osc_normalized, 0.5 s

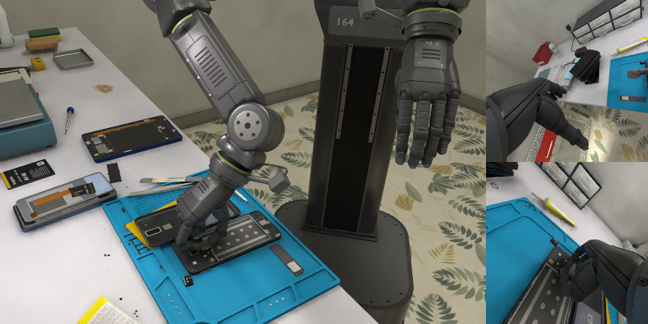R 602 -229 9, 0 -1 -100, 67 -74 1, 5, tips 14 26 91, 15 50 92, 6 38 53, -8 35 48, -18 34 43. L 566 28 220, 0 0 -100, -100 0 0, 81, tips 13 10 103, 18 -89 104, 3 -90 105, -11 -90 102, -24 -88 86. Camera 1085 -55 502, -81 -19 -55, -23 97 0

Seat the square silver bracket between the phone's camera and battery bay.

[-0.002, 0.000, -0.011, 0.001, 0.003, -0.043, 1.00, 0.000, 0.000, 0.000, 0.000, 0.000, 0.000, 0.000, 0.000, 0.000, 0.000, 0.000, 0.000, 0.000, 0.000, 0.000, 0.000, 0.000, 0.000, 0.000, 0.000, 0.000, -1.00, 0.000, 0.000, 0.000, 0.000, 0.000, 0.000, 0.000, 0.000, 0.000, 0.000, 0.000, 0.000, 0.000, 0.000, 0.000]
